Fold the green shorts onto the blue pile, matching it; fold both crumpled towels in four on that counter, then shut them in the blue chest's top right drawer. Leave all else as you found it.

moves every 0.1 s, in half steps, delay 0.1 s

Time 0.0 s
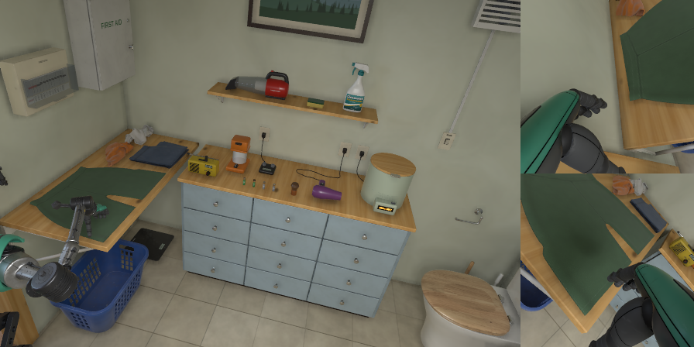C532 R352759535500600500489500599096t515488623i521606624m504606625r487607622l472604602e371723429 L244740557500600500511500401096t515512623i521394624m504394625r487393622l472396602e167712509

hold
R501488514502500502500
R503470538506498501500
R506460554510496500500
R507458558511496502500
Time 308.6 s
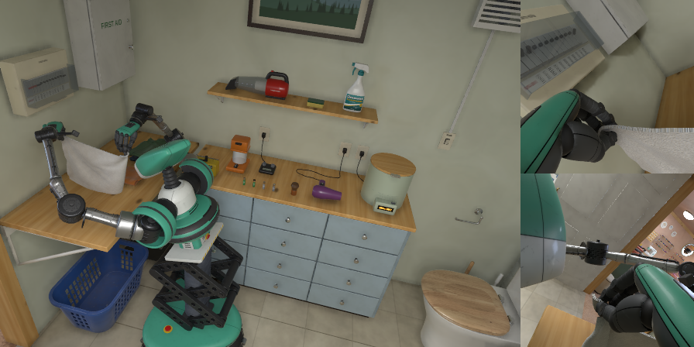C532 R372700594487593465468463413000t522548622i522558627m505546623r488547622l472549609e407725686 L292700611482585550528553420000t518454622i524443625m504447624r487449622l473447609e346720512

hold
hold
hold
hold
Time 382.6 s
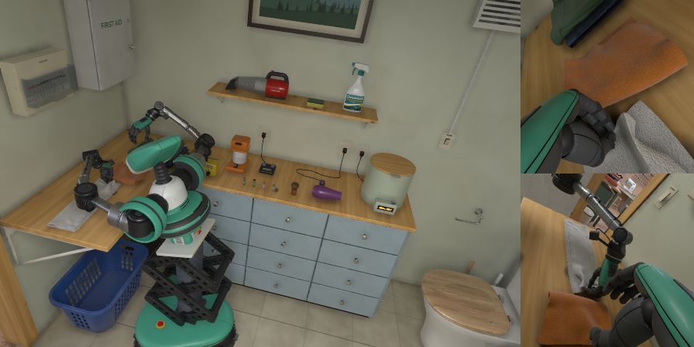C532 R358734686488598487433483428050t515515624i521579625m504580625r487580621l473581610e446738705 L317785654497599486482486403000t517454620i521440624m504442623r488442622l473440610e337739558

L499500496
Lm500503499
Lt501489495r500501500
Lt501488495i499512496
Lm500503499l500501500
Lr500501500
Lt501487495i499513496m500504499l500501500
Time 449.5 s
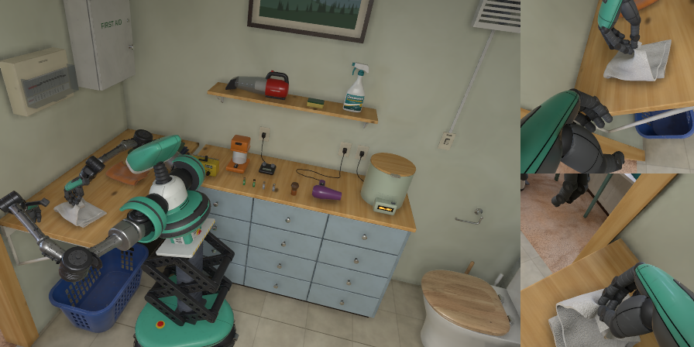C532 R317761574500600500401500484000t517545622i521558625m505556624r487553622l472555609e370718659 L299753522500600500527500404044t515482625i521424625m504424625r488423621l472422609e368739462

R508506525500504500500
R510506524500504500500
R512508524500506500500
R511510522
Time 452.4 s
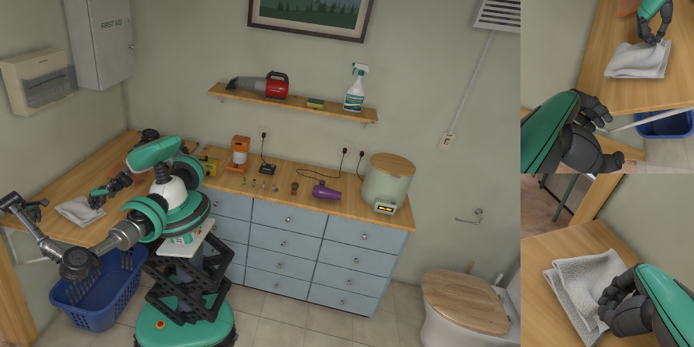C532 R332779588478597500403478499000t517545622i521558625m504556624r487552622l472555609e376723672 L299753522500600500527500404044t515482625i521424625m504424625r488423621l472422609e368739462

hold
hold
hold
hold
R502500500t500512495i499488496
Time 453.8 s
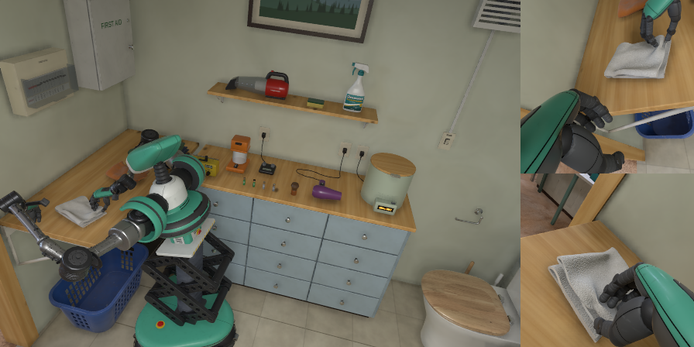C532 R335780587476597500403476500024t515527624i521566626m504566625r487566622l472569609e376724672 L299753522500600500527500404044t515482625i521424625m504424625r488423621l472422609e368739462

R508492500t500494500i500506500m500506500r500507500l500506500
R509488502t500498500i500501500m500502500r500502500l500502500e506484501
R511480502501500496500t500495500i500505500m500505500r500505500l500505500e507484503
R513470503500502492500t500498500i500502500m500502500r500501500l500502500e509484502
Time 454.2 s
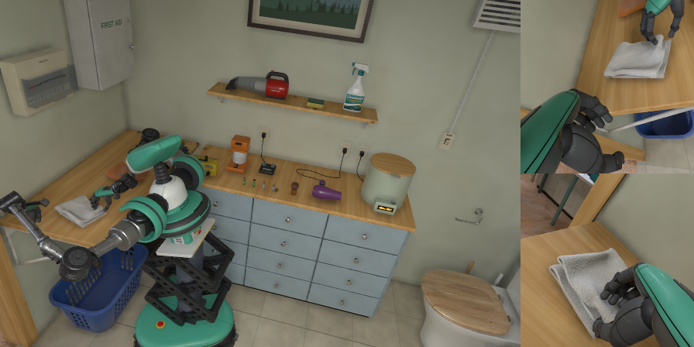C532 R337776588478597500403478500033t515523624i521571626m504571625r487572622l472573609e377721673 L299754522500600500527500404044t515482625i521424625m504424625r488423621l472422609e368739462

R513460505500502490500t500495500i500505500m500504500r500504500l500504500
R514454507500502490500t500498500i500502500m500501500r500502500l500502500
R514458509499502488500t500497500i500503500m500503500r500503500l500503500
R515460511501502485500
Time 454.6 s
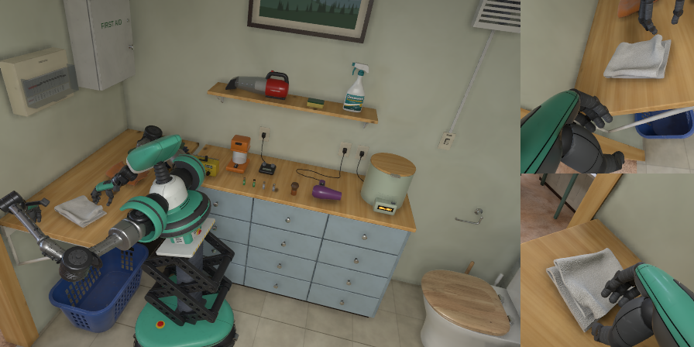C532 R340768589484599500401484501038t515520624i521574626m504573625r487574622l472576609e380718675 L299753522500600500527500404044t515482625i521424625m504424625r488423621l472422609e369739462

R516462515501504485500t500498500m500502500r500502500l500502500
R519460518501504485500t500498500i500501500m500502500r500502500l500502500
R519460522498502484500i500501500
R519464522499502486500
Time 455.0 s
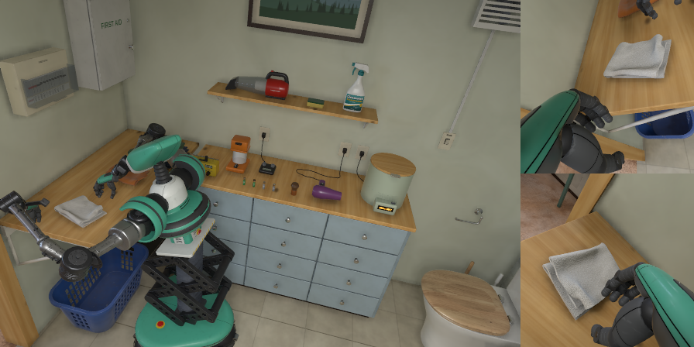C532 R344760593496600500400496504043t514518624i521576626m504576625r487577622l472579609e383716678 L299753522500600500527500404044t515482625i521424625m504424625r488423621l472422609e369739462

R511480514500502492500
hold
R500500500
hold
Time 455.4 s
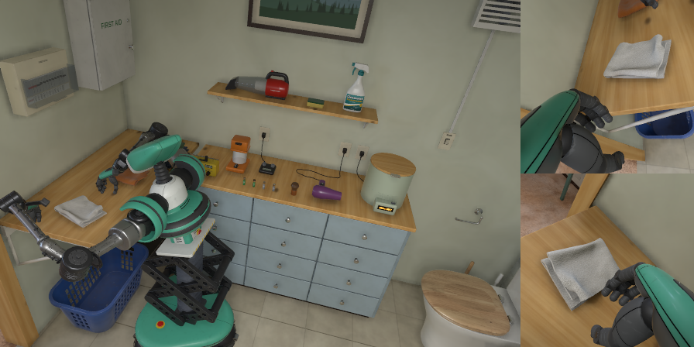C532 R345757595499600500400499504043t514518624i521576626m504576625r487577622l472579609e384715679 L299753522500600500527500404044t515482625i521424625m504424625r488423621l472422609e369739462

hold
B500500494
B500499483
B499498472
B498497461
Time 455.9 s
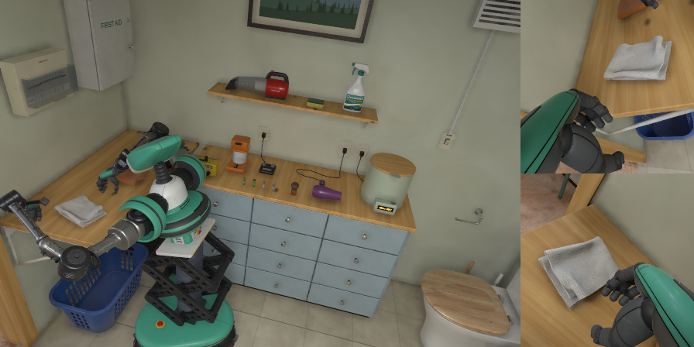C532 R346757598499600500400499508043t514518624i521576626m504576625r487577622l472579609e390715682 L297754527500600500523501403044t515482625i521424625m504424625r488423621l472422609e364739466

B498497451
B498496442
B497496435
B497496429
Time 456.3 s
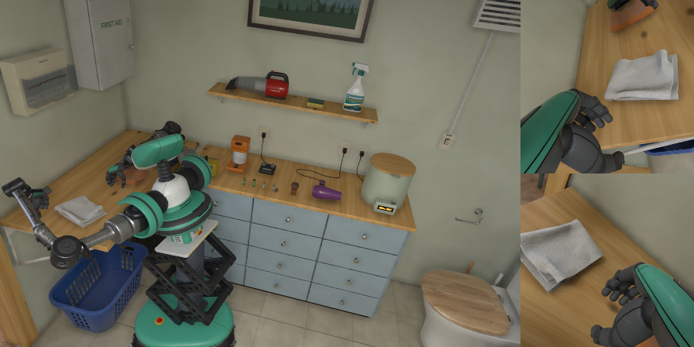C532 R354757616499600500403499526043t514518624i521576626m504576625r487577622l472579609e411715690 L292754556500600500505500400044t515482625i521424625m504424625r488423621l472422609e348739481

B497495425
R502498500 B497495423
B497495423
B497496424
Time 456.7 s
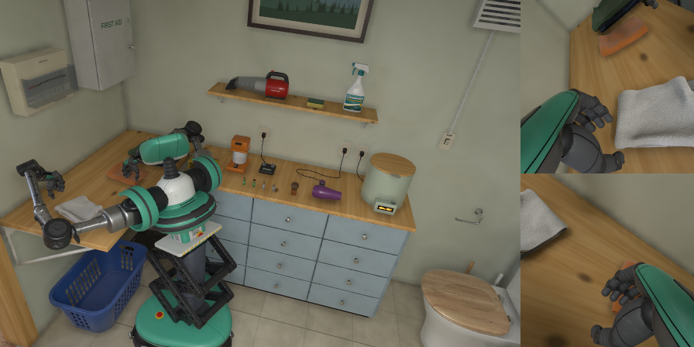C532 R366757634499600500411499545043t514518624i521576626m504576625r487577622l472579609e440715695 L294753587500600500485500401044t515482625i521424625m504424625r488423621l472422609e331739507

B497496428
B497496434
B498496441
B498497449
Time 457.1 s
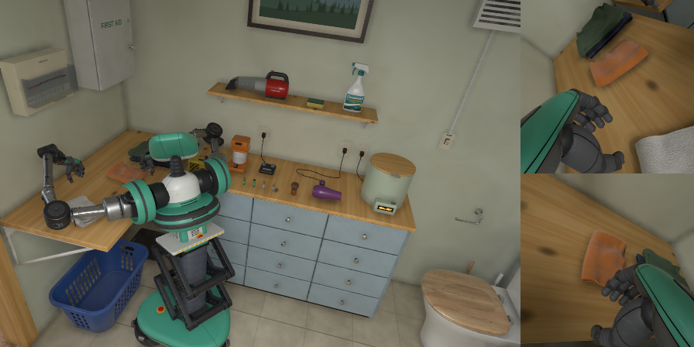C532 R384757651499600500424499565043t514518624i521576626m504576625r487577622l472579609e466715693 L303753622500600500462500407044t515482625i521424625m504424625r488423621l472422609e321739531

B498497459
B499498470
B500499482
hold
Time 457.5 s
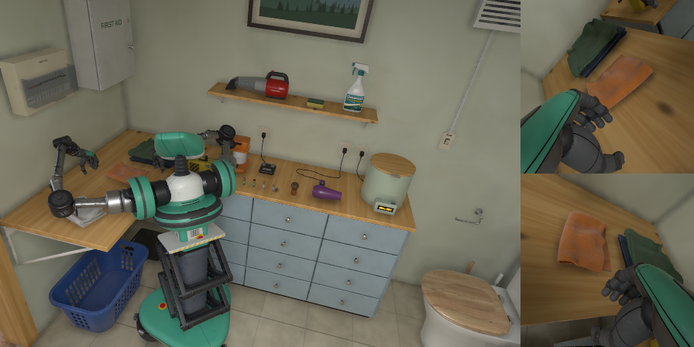C532 R393757656499600500430499572043t514518624i521576626m504576625r487577622l472579609e478715691 L309753636500600500453500412044t515482625i521424625m504424625r488423621l472422609e318739544

R498500498500500498500
hold
hold
hold
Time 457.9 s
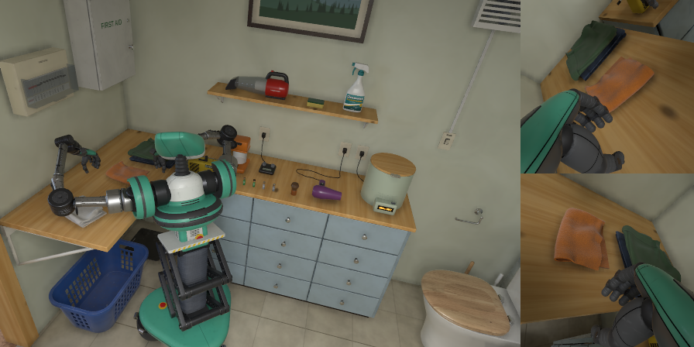C532 R393757656500600500430500572043t514518624i521576626m504576625r487577622l472579609e478715691 L309753636500600500453500412044t515482625i521424625m504424625r488423621l472422609e318739544

B500500499
B498498495
B496495489
B493491481
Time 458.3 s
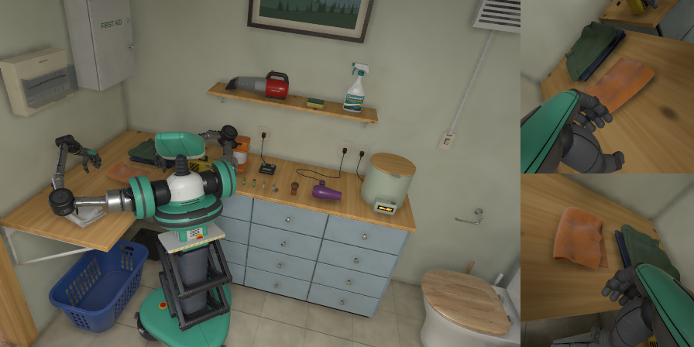C532 R396757657500600500432500573043t514518624i521576626m504576625r487577622l472579609e481715690 L312754639500600500451500413044t515482625i521424625m504424625r488423621l472422609e319739546

B490488472
B487485464
B484482457
B482480451
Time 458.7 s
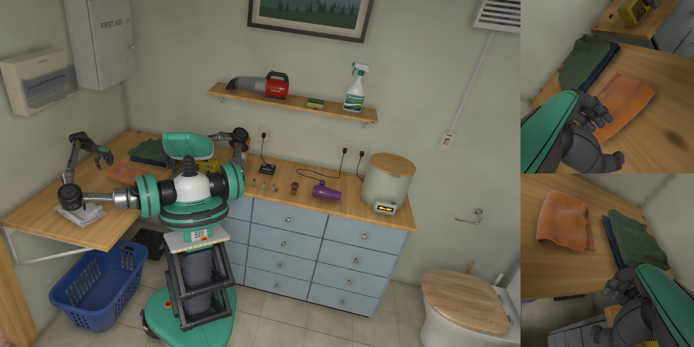C532 R412757660500600500440500580043t514518624i521576626m504576625r487577622l472579609e502715684 L326754650500600500443500418044t515482625i521424625m504424625r488423621l472422609e325739558

B480477445
B477475439
B475473433
B473471428
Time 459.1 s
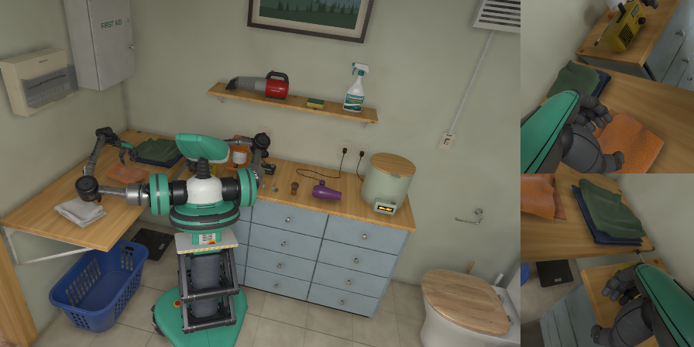C532 R447757662500600500458500591043t514518624i521576626m504576625r487577622l472579609e535715669 L361754670500600500427500432044t515482625i521424625m504424625r488423621l472422609e338739577

B471469425
B470468422
B470467420
B469467419
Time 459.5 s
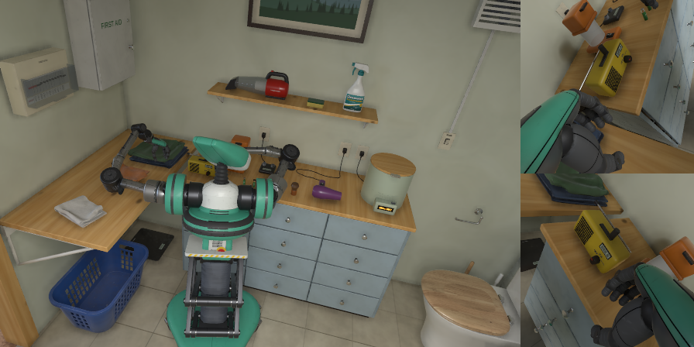C532 R481757655500600500477500597043t514518624i521576626m504576625r487577622l472579609e572715640 L399753681500600500414500449044t515482625i521424625m504424625r488423621l472422609e359739598

B469467418
B469467418
B469467419
B469468420
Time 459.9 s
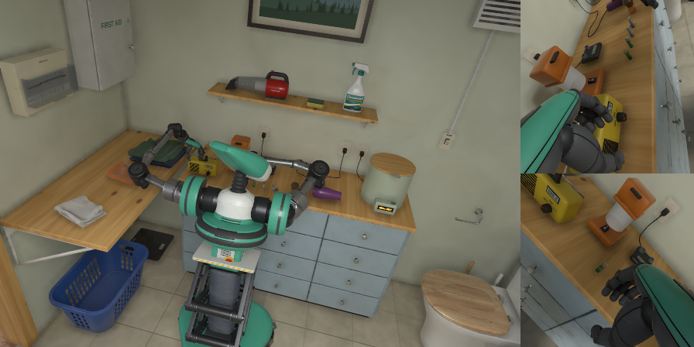C532 R523757636500600500505500600043t514518624i521576626m504576625r487577622l472579609e603715602 L451753684500600500403500474044t515482625i521424625m504424625r488423621l472422609e386739613

B471469423
B473470426
B474471430
B475473435
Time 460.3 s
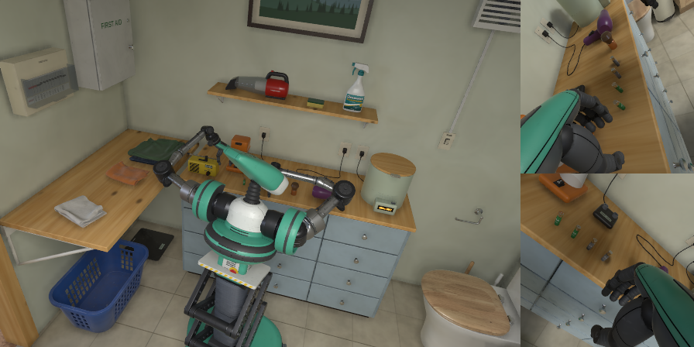C532 R549757616500600500525500597043t514518624i521576626m504576625r487577622l472579609e623715561 L487753677500600500400500494044t515482625i521424625m504424625r488423621l472422609e414739621

B478476441
B480478447
B483480453
B486483460
